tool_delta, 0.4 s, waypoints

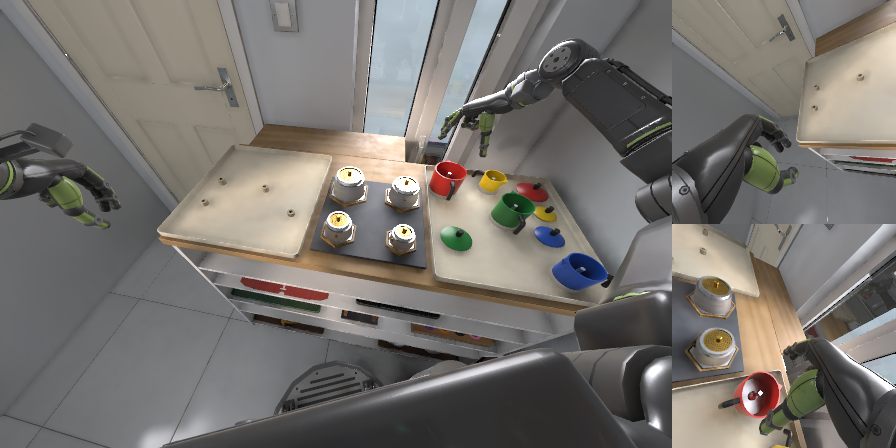R 339 325 549, -1 100 -1, -63 0 77, 96, tips 15 -12 123, 23 106 124, 6 106 125, -10 40 66, -21 39 60. L -413 297 270, 1 100 1, 36 1 -93, 31, tips 16 -24 124, 23 -69 125, 6 -70 125, -10 -40 66, -21 -39 59. Base. Camera 501, 0 77 64, 100 0 0

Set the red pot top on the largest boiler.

R490499602500499499500t500500500i499500500m499500500r500500500l500500500 L500500500500500500501t500500500i500500500m500500500r500500500l500500500 B500500500
